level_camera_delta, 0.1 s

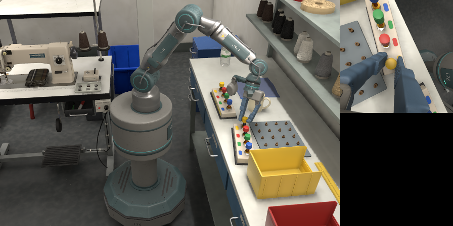R 335 938 1336, -24 91 -34, -82 0 57, 24. Camera 1025, 0 56 83, 100 0 0

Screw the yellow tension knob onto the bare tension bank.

R500501500500500500493
